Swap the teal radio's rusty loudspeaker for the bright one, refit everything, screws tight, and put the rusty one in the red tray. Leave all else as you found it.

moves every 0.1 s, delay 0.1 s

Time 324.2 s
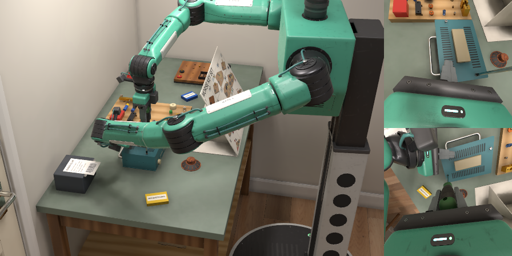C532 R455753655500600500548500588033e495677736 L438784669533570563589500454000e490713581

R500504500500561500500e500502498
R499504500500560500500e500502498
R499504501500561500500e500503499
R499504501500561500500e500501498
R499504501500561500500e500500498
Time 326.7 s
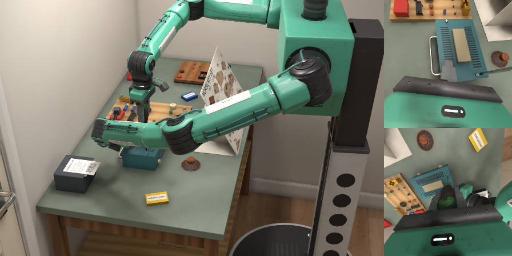C532 R453747655499600500467500406033e496671736 L438784669532570563589501454000e490713581

R499487509500480500500e502494507
R499493512500466499500e502502510 L505510500498500499500
R499497517500455499500e503503514
R498498521501449500500e504504517
R498498523501447500500e504505517
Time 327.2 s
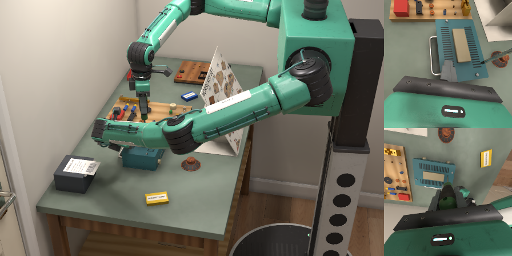C532 R453743663499600500531500405033e497670743 L438784669532570564589501454000e490713581

R498498523501446500500e504503516
R498498523500445500500e505501517
R499498522500445500500
R499498523501446500500
R498498522501446500500e506503516
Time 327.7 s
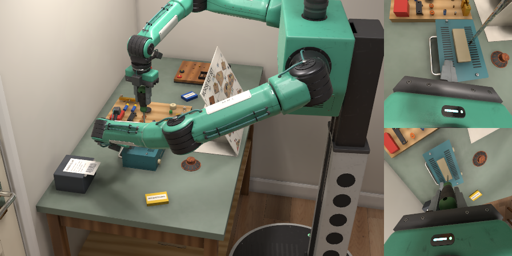C532 R451743675499600500597501475033e500671753 L438784669532570564589501454000e490714581

R498498522501446500500e506501515
R498498523501445500500e506502515
R498498523501446500500e507503516
R498498523501446500500e506504514
R498498522501446499500e507502514
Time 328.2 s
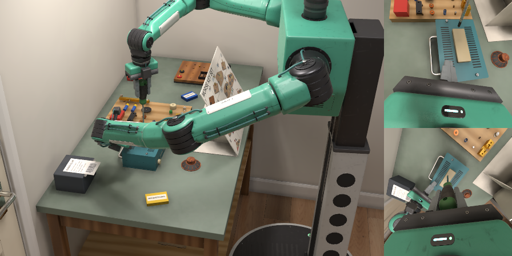C532 R450742687499600500573501568033e504672762 L438784669532570564589501454000e490714581

R499498522500446499500e507502514
R499498522500446500500e507503514
R498498522500447500500e507503513
R498500519501452500500e505503509
R499502515501460500500e504503507
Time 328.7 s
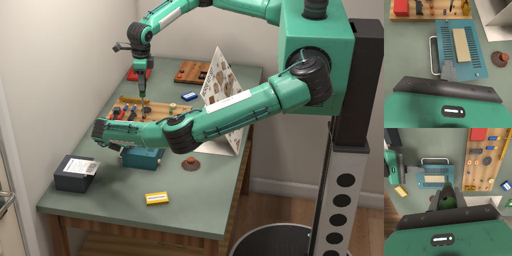C532 R449741698499600500486500599033e508672770 L438784669532570563589501454000e490713581

R500505509500475500500e502505504
R500508506500489500500e501505502
R500506503
R500501500500499500500
R500499499
